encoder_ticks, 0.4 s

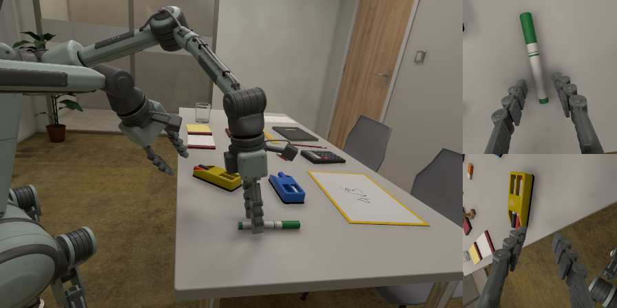R joints 98 -2 -94 86 -78 47 -93, 458 309 97, -1 63 -78, -4 -77 -63, 44. L joints -60 147 38 74 114 -63 72, 681 326 30, 14 14 -98, 70 -71 0, 44. Torso joints 227. Camera 903 -127 352, -51 79 -35, 81 57 10
3167,2027,980,3024,1161,2588,996,44,1364,3720,2478,2893,3347,1326,2863,44,227

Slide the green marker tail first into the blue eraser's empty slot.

3167,2028,980,3024,1161,2588,995,44,1361,3719,2476,2896,3344,1332,2867,0,227
